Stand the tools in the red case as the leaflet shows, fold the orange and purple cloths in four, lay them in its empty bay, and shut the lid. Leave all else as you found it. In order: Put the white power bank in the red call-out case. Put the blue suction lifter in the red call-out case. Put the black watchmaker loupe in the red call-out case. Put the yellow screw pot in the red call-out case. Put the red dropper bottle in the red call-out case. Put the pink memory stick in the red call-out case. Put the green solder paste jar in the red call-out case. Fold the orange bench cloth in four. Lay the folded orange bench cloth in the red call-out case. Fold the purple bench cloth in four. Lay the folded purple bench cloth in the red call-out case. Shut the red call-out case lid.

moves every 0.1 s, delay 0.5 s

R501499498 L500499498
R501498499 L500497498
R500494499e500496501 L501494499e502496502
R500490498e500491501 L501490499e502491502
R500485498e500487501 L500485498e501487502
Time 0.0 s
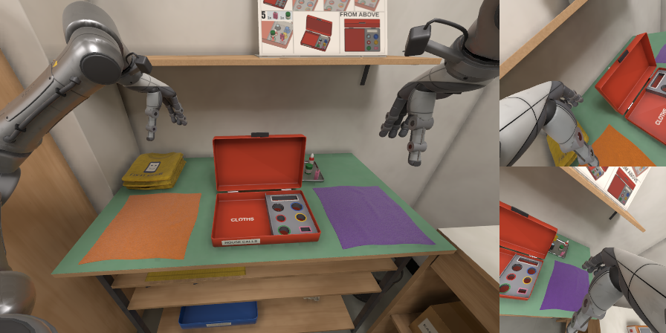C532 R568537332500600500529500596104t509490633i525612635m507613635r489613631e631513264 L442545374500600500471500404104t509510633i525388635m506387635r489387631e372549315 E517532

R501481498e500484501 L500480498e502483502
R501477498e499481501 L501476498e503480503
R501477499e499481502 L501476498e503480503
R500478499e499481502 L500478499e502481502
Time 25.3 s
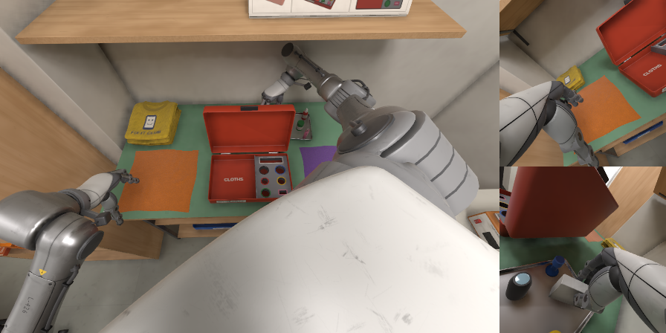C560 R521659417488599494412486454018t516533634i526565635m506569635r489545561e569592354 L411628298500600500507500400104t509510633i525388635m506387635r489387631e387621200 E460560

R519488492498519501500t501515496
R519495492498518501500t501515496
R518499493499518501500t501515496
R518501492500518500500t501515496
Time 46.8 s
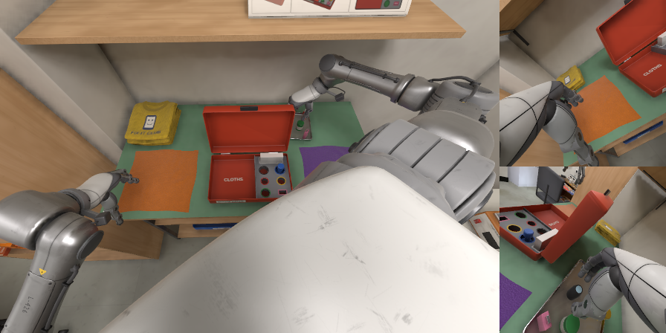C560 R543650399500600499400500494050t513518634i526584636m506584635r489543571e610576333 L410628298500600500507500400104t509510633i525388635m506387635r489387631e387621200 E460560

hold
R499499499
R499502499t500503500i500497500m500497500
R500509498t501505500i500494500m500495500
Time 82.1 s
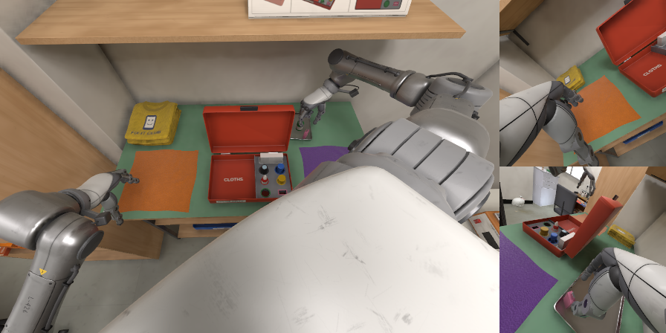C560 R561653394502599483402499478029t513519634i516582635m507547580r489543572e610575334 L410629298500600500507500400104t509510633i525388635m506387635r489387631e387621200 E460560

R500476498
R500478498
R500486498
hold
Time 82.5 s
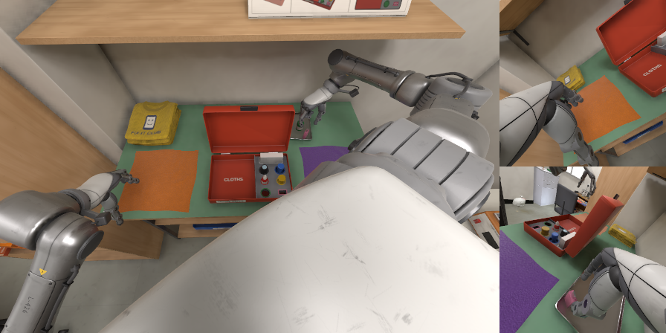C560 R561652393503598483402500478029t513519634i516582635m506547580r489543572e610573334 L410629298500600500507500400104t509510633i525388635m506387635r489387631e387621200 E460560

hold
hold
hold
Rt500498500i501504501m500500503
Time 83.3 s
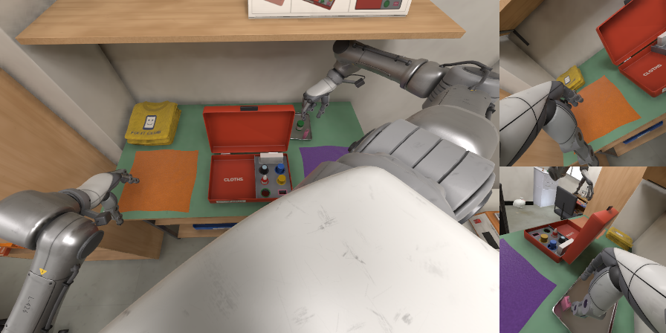C560 R561643394503598483402500478029t513519634i516582635m506547580r489543572e612568334 L410629298500600500507500400104t509510633i525388635m506387635r489387631e387621200 E460560

Rt498489498i505507499m501534511
Rm501517500
Ri502504499m501508499
Rt500502500i500499500m501500499
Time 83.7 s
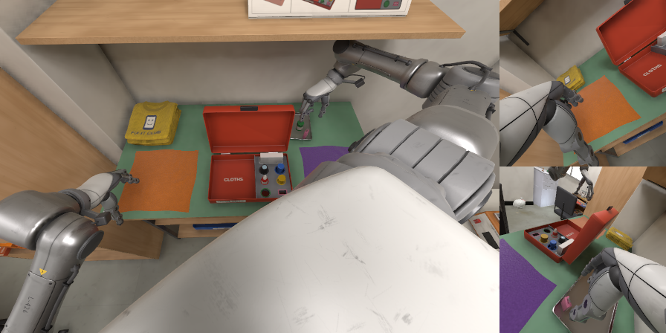C560 R561643394503598483402500478070t510501635i521603637m505571625r489543572e612568334 L410629298500600500507500400104t509510633i525388635m506387635r489387631e387621200 E460560

R498501494502503500500t501506500i500495500m500493500
R496504489505507500500t501509500i500493499m500488500e513493486
R496506485508510500500t502510500i501495498m500489500e518490480
R495507483510512501500t502510500m500489500e519488478
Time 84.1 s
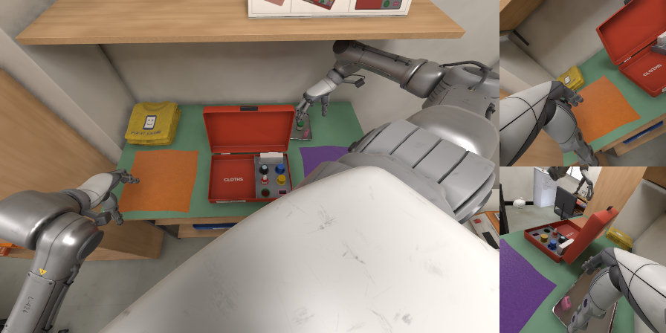C560 R561643394503598483402500478103t509491633i526611635m506610635r489543572e612568334 L410629298500600500507500400104t509510633i525388635m506387635r489387631e387621200 E460560

R495507484510512501500t502510500i500496499m500489500
R495507486510513500500t502511500i500493500m500489500
R497506491511513500500t502511500i500490500m500489500
R499505496511512500500t502511500i500489500m500489500
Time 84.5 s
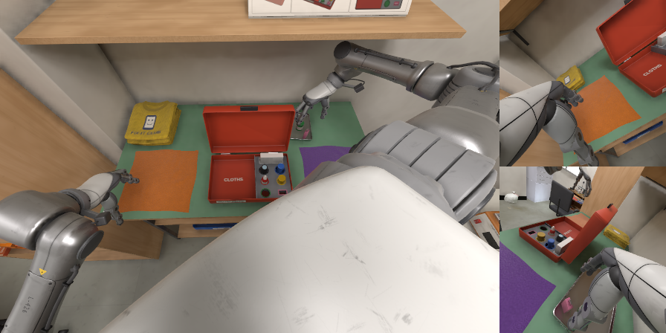C560 R560645390503599489401501487084t510500634i525601636m507599635r489543572e617565328 L410628298500600500507500400104t509510633i525388635m506387635r489387631e387621200 E460560

R502502505511511499500t502510500i500489500m500495500
R505501513511510499500t501509500i500489500m500496500
R505505513509507500500t500502500i500489500m500497500
R504509509506504500500t500501500i500496500
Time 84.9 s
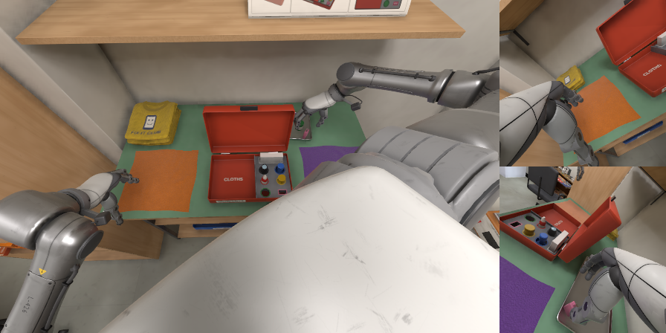C560 R558649386502600504400502507060t512513634i526594635m507585635r489543572e624559319 L410628298500600500507500400104t509510633i525388635m506387635r489387631e387621200 E460560

R503506505503502499500t500498500m500501500
Rt500503500i499500500m500499500r500500499
Rt500499500i500499500r500500499
R500499498t500502500i500497500r500501500
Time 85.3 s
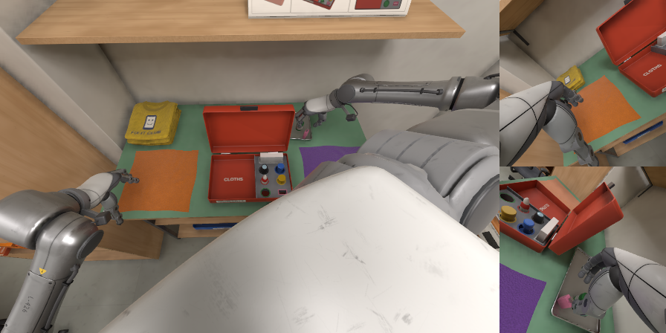C560 R560651391504598518402500521039t514523634i526580635m507578635r489543572e626558316 L410628298500600500507500400104t509510633i525388635m506387635r489387631e387621201 E460560

R500498499500501500500t500503500i500499500m500499500r500500499
R501493507500504500500t500502500i500499500m500498500r500500501
R502485516500508500500t501503500i500496500m500496500
R503478524499512500500t500503500m500496500r500500501
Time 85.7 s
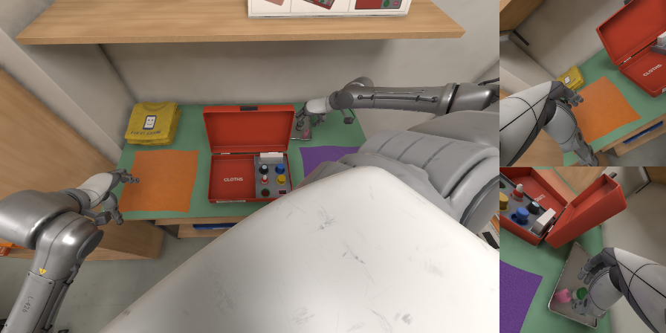C560 R560652392505598520403501523037t514524634i525578635m507577635r489543571e626560316 L410628298500600500507500400104t509510633i525388635m506387635r489387631e387621200 E460560

R504474529499515500500i500496500
R504474528499517499500t500503500
R504477524499517499500t500501500m500499500
R503481519500517500500t500507499i500497499m500496499r500500498
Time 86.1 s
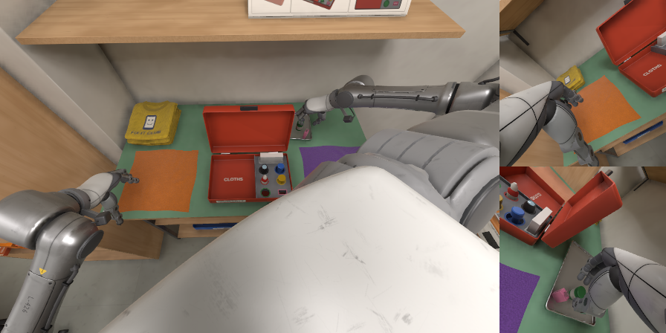C560 R561650396506598519404501529033t514526634i525576635m507574635r489543571e625559317 L410628298500600500507500400104t509510633i525388635m506387635r489387631e387621200 E460560

R503485514501518500500t500501500i500499500m500499500r500500499
R501491507501517500500t500502500
R500497500500517500500t500505499i500497500m500498500r500500499
R499503492501517500500t500499501i500500501m500501501r500500501
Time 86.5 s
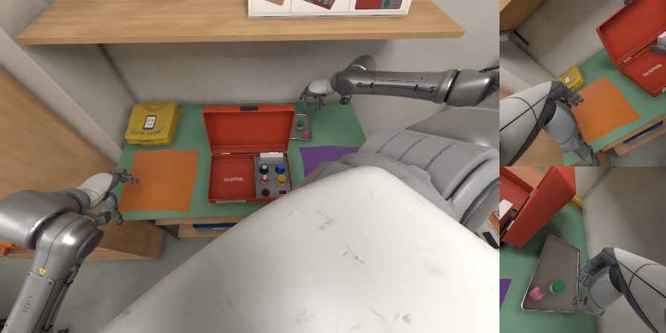C560 R563639408511598514414502551027t515529634i525572635m507572635r489544572e624557321 L410628298500600500507500400104t509510633i525388635m506387635r489387631e387621200 E460560

R497509484501518499500
R496515476502517499500i500502500
R496519471502517499500m500501500
R495522470502517499500
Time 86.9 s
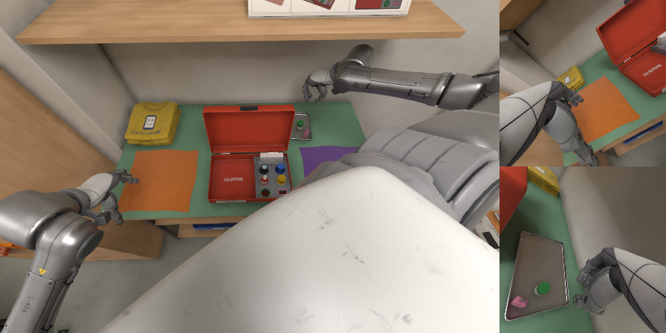C560 R564636412514598511430502571021t516532633i525570635m507570635r489544570e623564319 L410628298500600500507500400104t509510633i525388635m506387635r489387631e387621200 E460560

R495523472502515499500
R496521479501511500500
R497519485500508500500
R499511492500504499500
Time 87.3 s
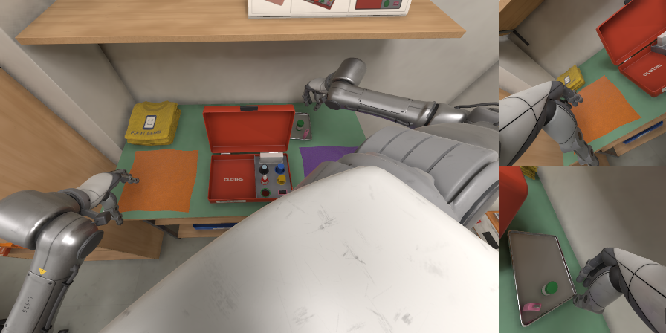C560 R563642403518598508452501587024t515531635i525571635m507571636r489544571e623581310 L410628298500600500507500400104t509510633i525388635m506387635r489387631e387621200 E460560

hold
R500499499
hold
R500498499t500499500m500501500
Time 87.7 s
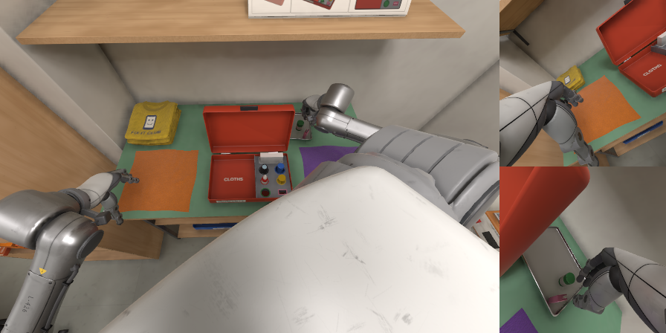C560 R561651395519598507468500595024t515531635i525571635m507571636r489544571e619596302 L410628298500600500507500400104t509510633i525388635m506387635r489387631e387621201 E460560

R501491506500496501500t499496500i500504501m500504500
R502482515500492501500t499493500i500507501m500507500
R504475522499488501500i500506500
R504472526498484501500
R503472524498482501500
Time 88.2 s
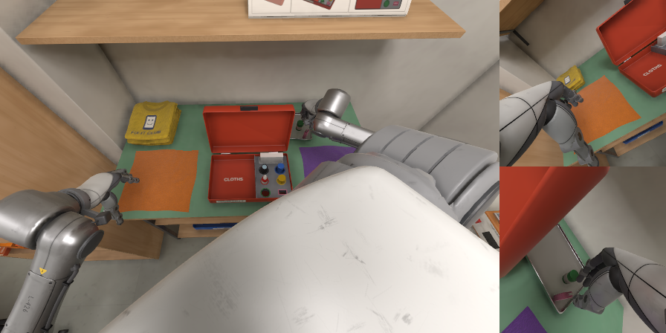C560 R561653394520598506469500595024t515530635i525571635m507571636r489544571e618596301 L410628298500600500507500400104t509510633i525388635m506387635r489387631e387621201 E460560

R502475519499483501500
R502481513500483501500
R502487507500482500500
R502495499500483500500e502466510
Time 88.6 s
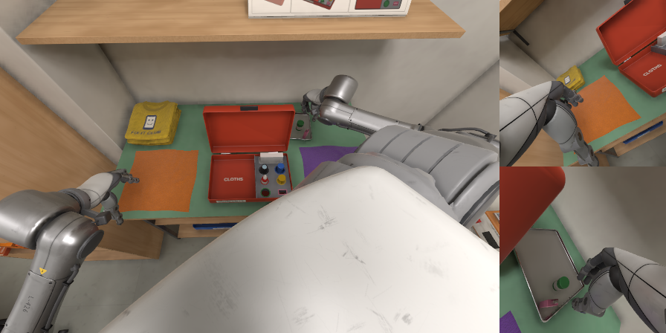C560 R562644403518598508453501588037t514524635i525577635m507578636r489544571e622583310 L410628298500600500507500400104t509510633i525388635m506387635r489387631e387621201 E460560

R500502491501483500500e502473505
R499512481501483500500
R499520473501483501500
R499525470501483501500
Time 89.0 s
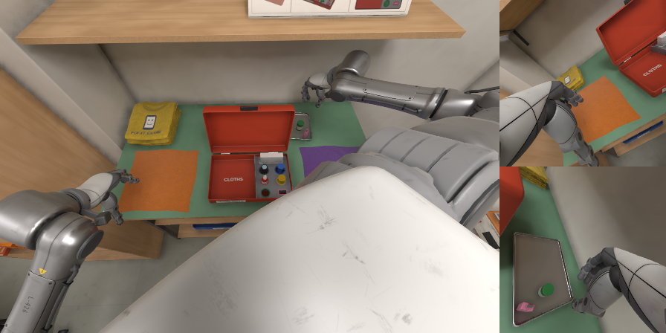C560 R563636410515598511431502572038t514524635i525578635m507578636r489544571e624565318 L410628298500600500507500400104t509510633i525388635m506387635r489387631e387621200 E460560

R499526471502484500500
R498523478501488500500
R499520485500493501500
R499511492500497500500
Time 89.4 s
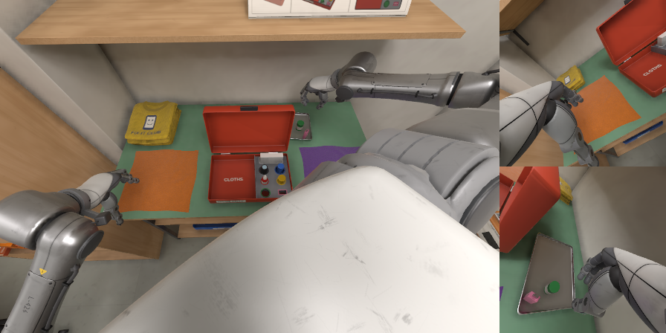C560 R563641403511598516415501552038t514524635i525578635m507578636r489544571e626556318 L410629298500600500507500400104t509510633i525388635m506387635r489387631e387621200 E460560

R499503496500499500500
hold
hold
hold
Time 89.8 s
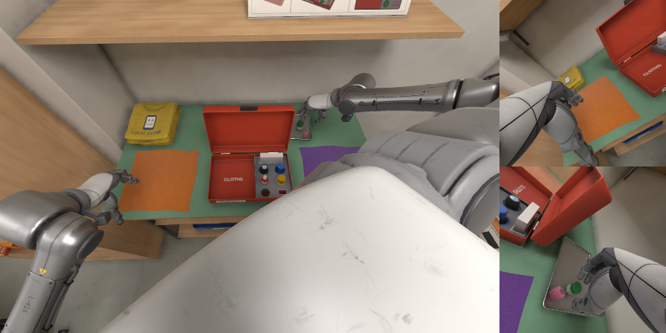C560 R562652395507598520407500536038t514524635i525578635m507578636r489544571e626555317 L410629298500600500507500400104t509510633i525388635m506387635r489387631e387621200 E460560

hold
R499501498500505500500t501505500i500497500m500496500
R498503497500510500500t501507500i500495500m500495500
R498505496500513500500t501507500m500495500
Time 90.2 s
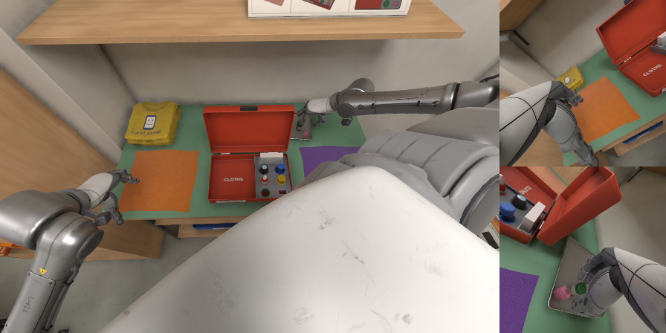C560 R562653394507598520406500535038t514524635i525578635m507578636r489544571e626556317 L410628298500600500507500400104t509510633i525388635m506387635r489387631e387621200 E460560

R498507496500514499500t501506500i500495500m500494500
R498512497501510499500t501505500i500495500m500494500
R498516499501505500500t501505500i500495500m500494500
R500518499t501505500i500495500m500494500
R500516498t501505500i500495500m500494500
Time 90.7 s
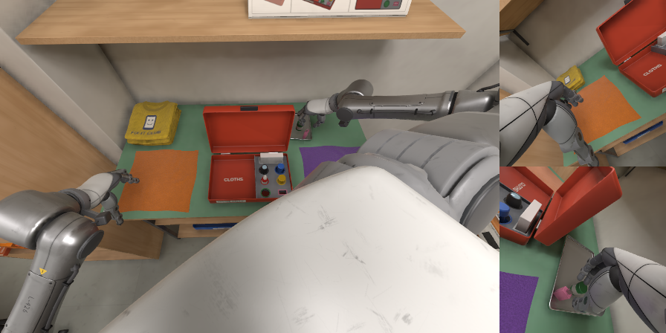C560 R561654393509598518410500544029t515529635i525574635m507574636r489544571e627567310 L410629298500600500507500400104t509510633i525388635m506387635r489387631e387621200 E460560

R500509498t501505500i500495500m500494500
Rt500501500i500495500m500497500
Rt500504499i500499500m500498499
Rt501510497i499497499m500496498r500500498
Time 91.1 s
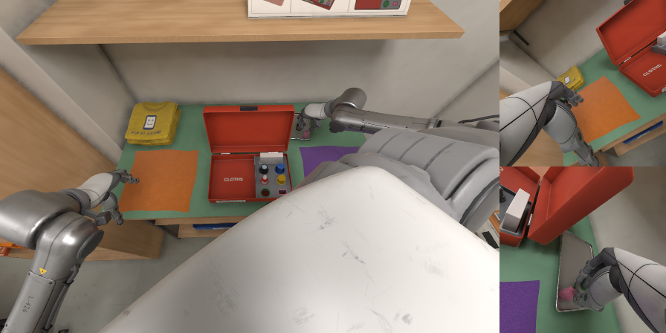C560 R561660393511598517416500555016t516535635i525568635m507567636r489544571e625580306 L410629298500600500507500400104t509510633i525388635m506387635r489387631e387621201 E460560

Rt502516495i499496498m500494497r500500497
R500499499t502516494i499494497m500493496r500500497
Rt502516494i499492497m499492496r500500497
Rt501515495r500500497
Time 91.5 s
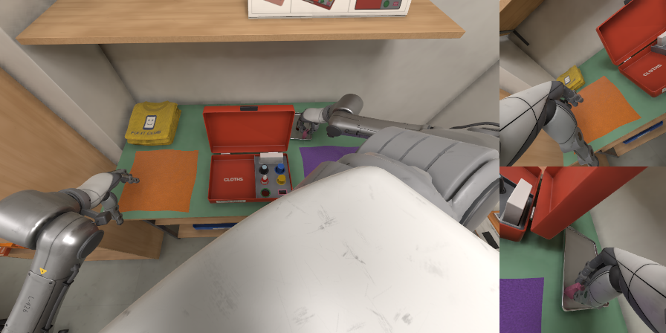C560 R561664393511598517416500555010t516536635i526564636m507563636r489544571e624582306 L410628298500600500507500400104t509510633i525388635m506387635r489387631e387621201 E460560

R500497498t501515495r500500497
R500491498t501515496r500500497
R500482498t501515495r500501497
R501470496500501500500t501515495m500492497r500501497
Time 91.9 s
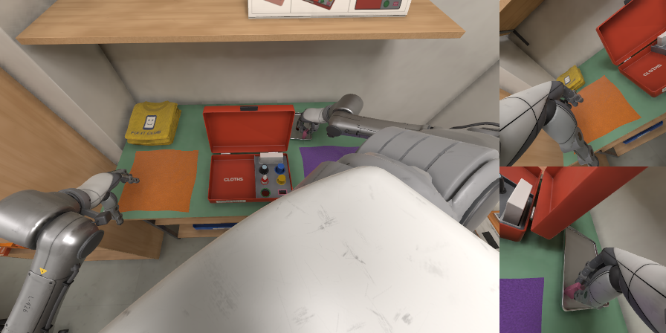C560 R561664393511598517416500555008t517539634i526564635m507563635r489544568e624582305 L410629298500600500507500400104t509510633i525388635m506387635r489387631e387621200 E460560

R502460493499503500500t501515495r500501497
R505458483497506500500t501515495r500501498
R509463473496509499500t501515495
R512482464495513499500t501515495r500502499
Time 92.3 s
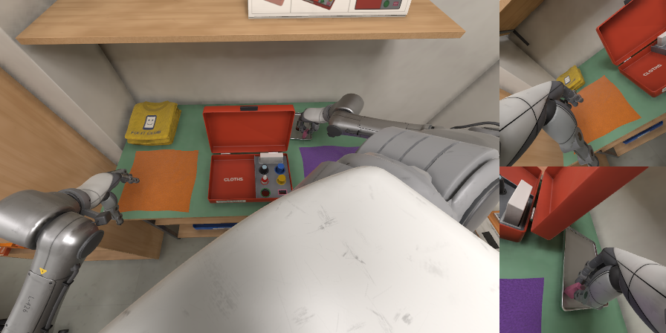C560 R561661393511598517416500555008t517539635i526564635m506562635r489544564e625579305 L410628298500600500507500400104t509510633i525388635m506387635r489387631e387621200 E460560

R512503458494516500500t501515495
R504513455496518500500t501515495
R492513457500518499500t501515495
R478509462503517498500t501515495
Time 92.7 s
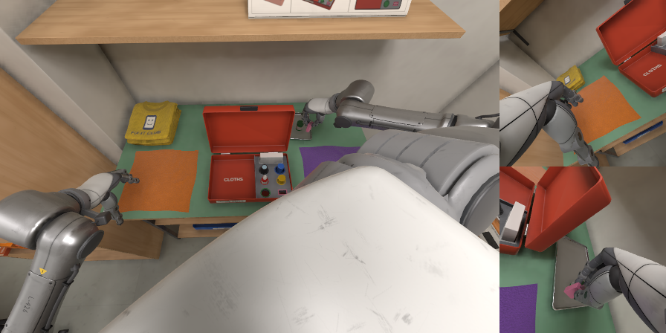C560 R563645388512598514420502560008t517539634i526564635m507563636r489545561e631569300 L410629298500600500507500400104t509510633i525388635m506387635r489387631e387621200 E460560

R467504466505517497500t501515495
R458501470507516495500t501515495
R453498473509514494500t501515495
R451496475509513494500t501515495
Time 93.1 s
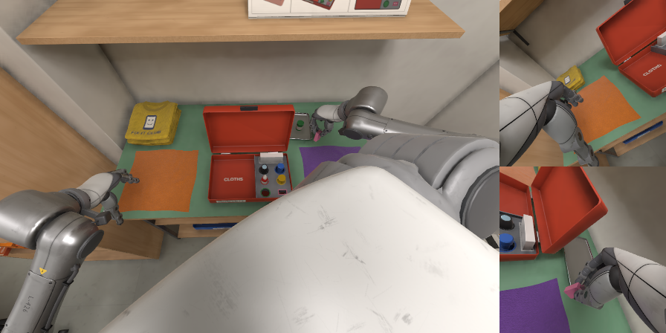C560 R565646370515599505437506577008t517539634i526564635m507563636r489547560e630582281 L410628298500600500507500400104t509510633i525388635m506387635r489387631e387621201 E460560

R451496474508513494500t501515495
R453498471506513494500t501515495
R457500467504512495500t501515495
R470504461500510500500t501515495e459524483
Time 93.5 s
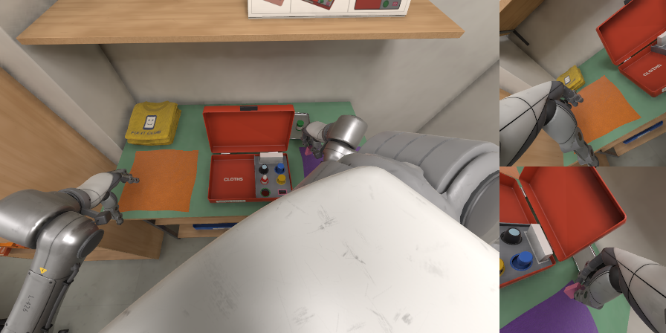C560 R551648357522597510458500591008t517539634i526564635m507563636r489547560e615609272 L410629299500600500507500400104t509510633i525388635m506387635r489387631e387621201 E460560

R486509455496508505500t501515495e475509459
R502514457493505508500t501515495e492495443
R511517463493503509500t501515495
R511519474495501507500t501515495i499493498
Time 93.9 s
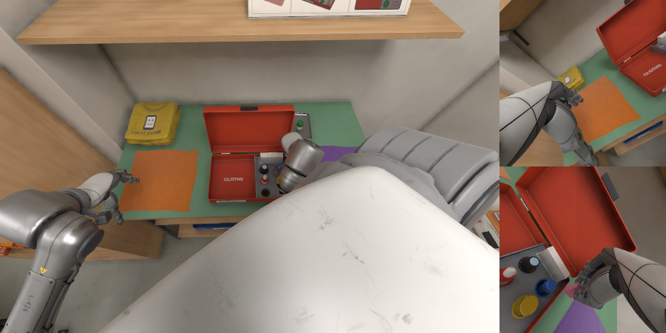C560 R532646345532593515477492597008t517539634i526564635m507563636r489547560e590629269 L410629299500600500507500400104t509510633i525388635m506387635r489387631e387621201 E460560

R507518486496500504500t501515495
R503511495498500502500t501515495
Rt501515495
R500500499t501515495
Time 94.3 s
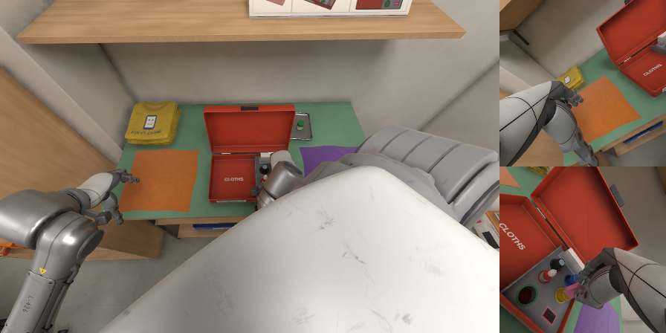C560 R527651327526596507489496599008t517539634i526564635m507563636r489547560e587628249 L411628298500600500507500400104t509510633i525388635m506387635r489387631e388621201 E460560

Rt501515495
R501500499t501515495
R501502499502501499500t501515495
R500504499504502498500t502515495
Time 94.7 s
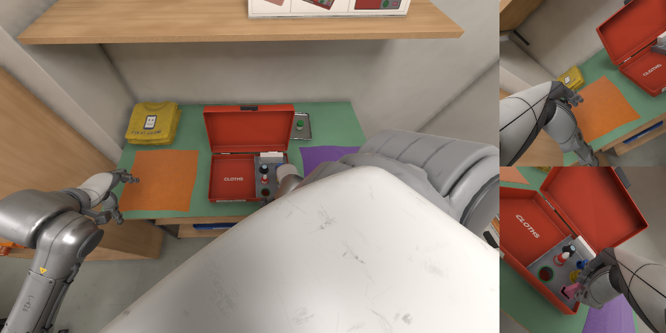C560 R529657322521598502489500599008t517539634i526564635m507563636r489547560e590624243 L410628299500600500507500400104t509510633i525388635m506387635r489387631e387621201 E460560

R500505499504502499500t502515495
R500506499t502515495
R501505499t502515495
R501505499t502515495
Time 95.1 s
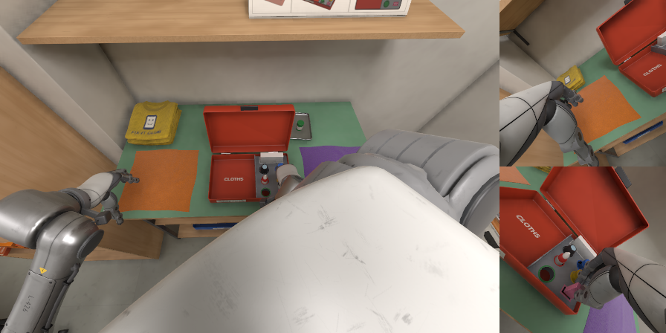C560 R529657322521598503490500599008t517539634i526564635m507563636r489547560e590624243 L410628299500600500507500400104t509510633i525388635m506387635r489387631e387621201 E460560

R501505499t502515495
R501505500t502515495
R501505500
R500505499
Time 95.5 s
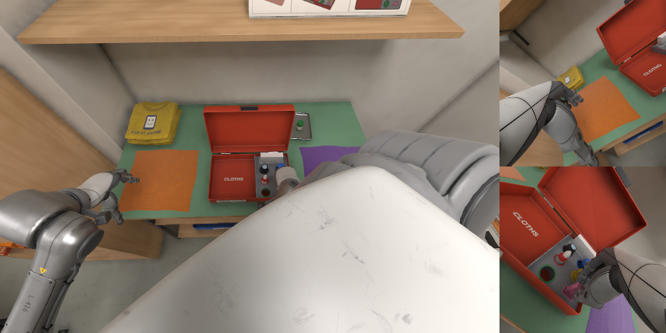C560 R529660322522597506492496600008t517539634i526564635m507563636r489547560e589624241 L410628299500600500507500400104t509510633i525388635m506387635r489387631e387621201 E460560

R500505499
R501503499
hold
hold
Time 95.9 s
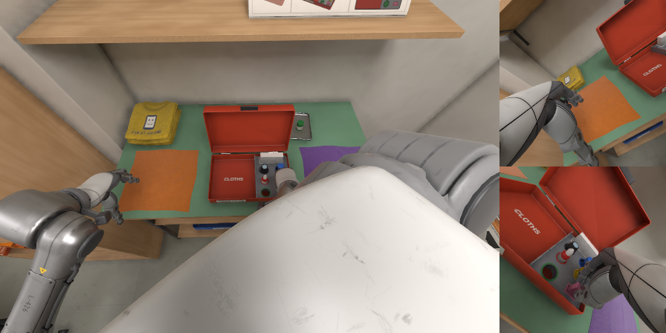C560 R529662322522597506492496600008t517539634i526564635m507563636r489547560e589623241 L410628299500600500507500400104t509510633i525388635m506387635r489387631e387621201 E460560

Rt501513496i498494498m499493497
Rt501505499i499497500m500497499
R501499500t500499500i501500500m501500500
R501497500i501501500m500501500
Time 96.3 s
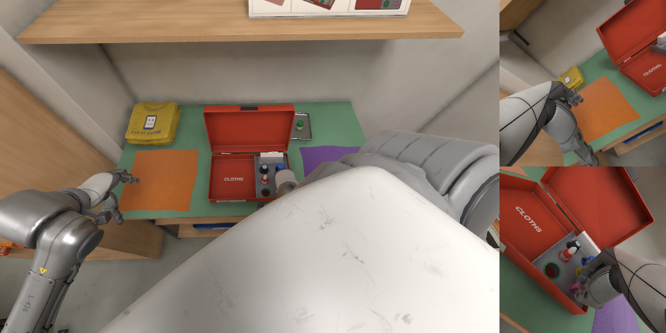C560 R529664322522597506492496600008t517539634i526564635m507563636r489547560e589623240 L410628299500600500507500400104t509510633i525388635m506387635r489387631e387621201 E460560

R501493500
R502488502t500500499i500502500m499501500
R506483507500502500500t500498500i500503500m500502500e501503509
R511480514501503500500t499494500i500506500m500507500r500499502
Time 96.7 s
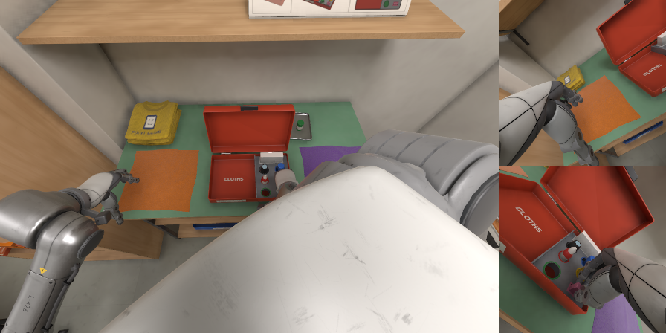C560 R529664322522597506492496600010t516538635i526564636m507563636r489547560e589623240 L410628299500600500507500400104t509510633i525388635m506387635r489387631e387621201 E460560

R520482525501505500500t499491500i499508500m500509499r500498506
R526485534502507500500t498490500i499510500m500510500r500497507
R528488540502506500500t498490500i499511500m500510500r500498507e508504529
R528490542t498490500i500511500m500510500r500499505e515500534
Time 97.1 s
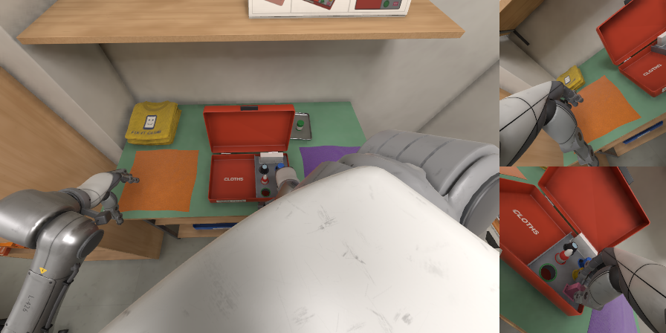C560 R530659323522597506493496600013t516536634i527566636m507565636r489547560e589624242 L410628299500600500507500400104t509510633i525388635m506387635r489387631e387621201 E460560

R525490544501496501500t499491500i500509500m500509500e522493535
R522489545500491502500i500504500r500500502e529485536
R520488544499487502500
R518488543499484503500
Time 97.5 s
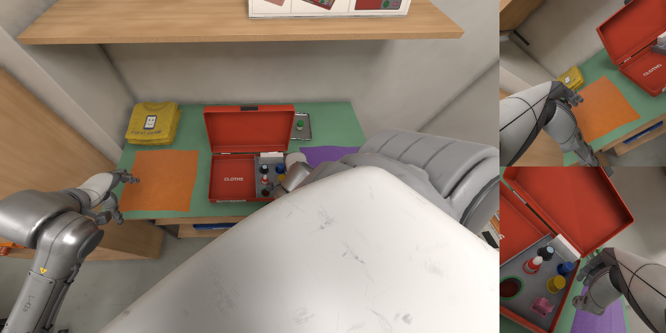C560 R540653337522597506501494600035t514525635i526578636m507577636r489544568e592626252 L410629299500600500507500400104t509510633i525388635m506387635r489387631e387621201 E460560

R516489540499483503500
R514489537498482503500
R511489534498482502500
R510490532498482502500
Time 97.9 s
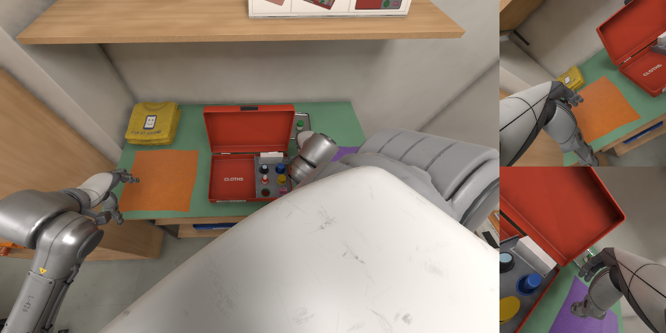C560 R549648357519598507490495599052t513517635i526585636m507585636r489544571e603620267 L410628299500600500507500400104t509510633i525388635m506387635r489387631e387621201 E460560

R509491531497482503500
R508491530497483503500
R508492529497483502500
R507494527497483501500
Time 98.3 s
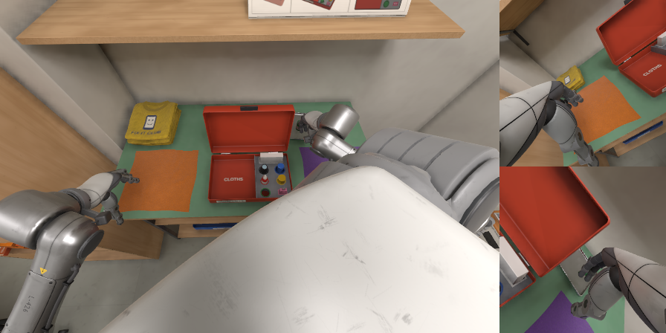C560 R555644374514599507464498593052t513517635i526585636m507585636r489544571e616606282 L410629299500600500507500400104t509510633i525388635m506387635r489387631e387621201 E460560

R506495525498483501500
R505496524498482502500
R504497522498482502500
R502499520498483501500
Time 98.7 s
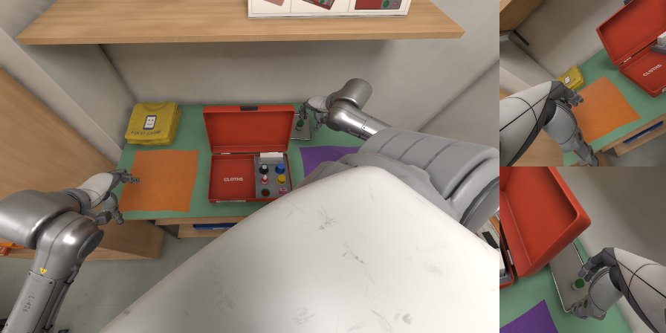C560 R558641387509599505441501581052t513517635i526585636m507585636r489544571e624589296 L410628298500600500507500400104t509510633i525388635m506387635r489387631e387621201 E460560

R500502516498483501500
R498505513498483501500
R496509508498483502500
R494513504499482502500
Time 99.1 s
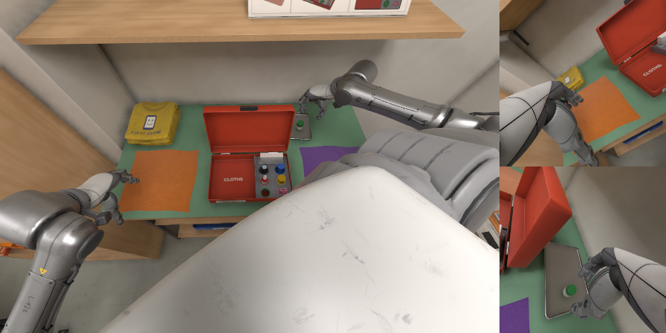C560 R560640398506600503421503561053t513517635i526585636m507585636r489544571e625573310 L410628298500600500507500400104t509510633i525388635m506387635r489387631e387621200 E460560

R492516501499483502500
R492517501499485502500
R494518500499488501500
R496517500499492501500
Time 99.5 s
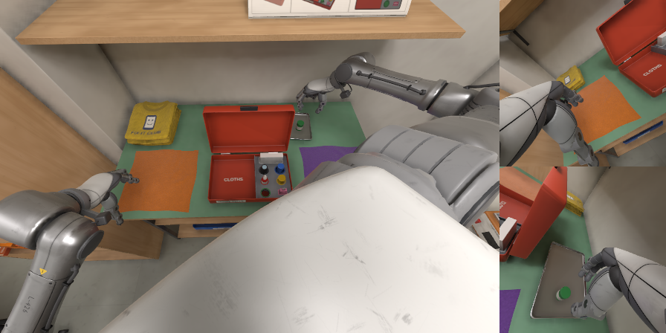C560 R560643404503600501408503539053t513517635i525585636m507585636r489544571e621571321 L410628298500600500507500400104t509510633i525388635m506387635r489387631e387621200 E460560

R498510499
R500502498500499500500
R500498498
hold
